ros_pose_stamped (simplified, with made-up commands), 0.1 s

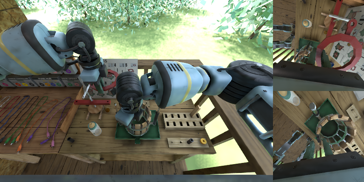R 389 23 186, 0 1 -100, 87 -50 -1, 28. L 502 154 274, 0 -1 -100, 100 0 0, 17. Base. Head 0 48. Camera 208 0 589, 67 0 -75, 0 -100 0
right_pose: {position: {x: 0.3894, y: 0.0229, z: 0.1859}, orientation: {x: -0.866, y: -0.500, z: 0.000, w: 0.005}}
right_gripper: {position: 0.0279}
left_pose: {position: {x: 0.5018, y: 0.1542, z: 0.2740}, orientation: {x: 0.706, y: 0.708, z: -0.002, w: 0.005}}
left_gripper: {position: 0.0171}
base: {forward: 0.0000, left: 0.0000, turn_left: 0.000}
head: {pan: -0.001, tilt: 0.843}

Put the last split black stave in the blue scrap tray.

right_pose: {position: {x: 0.3905, y: 0.0238, z: 0.1619}, orientation: {x: -0.866, y: -0.500, z: 0.004, w: 0.008}}
left_pose: {position: {x: 0.5018, y: 0.1542, z: 0.2746}, orientation: {x: 0.706, y: 0.708, z: 0.000, w: 0.006}}
left_gripper: {position: 0.0004}
